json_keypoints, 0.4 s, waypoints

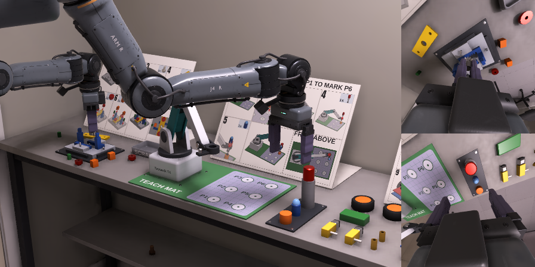R 537 -385 163, 0 0 -100, 0 -100 0, 94. L 398 346 84, 0 1 -100, -48 -88 -1, 13. Base. Camera -558 -1399 732, 59 74 -33, 77 -63 -3
{"right": {"points": [537.2, -385.5, 282.9, 537.0, -328.3, 163.0, 537.0, -442.3, 162.8]}, "left": {"points": [397.4, 345.4, 203.7, 390.1, 331.8, 83.5, 405.8, 360.4, 83.8]}, "base": [0.0, 0.0, 0.000]}

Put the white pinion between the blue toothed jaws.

{"right": {"points": [537.7, -385.4, 283.2, 537.6, -328.4, 163.2, 537.5, -442.4, 163.1]}, "left": {"points": [381.0, 352.4, 182.9, 375.9, 343.6, 62.9, 386.6, 360.5, 62.9]}, "base": [0.1, 0.2, 0.000]}
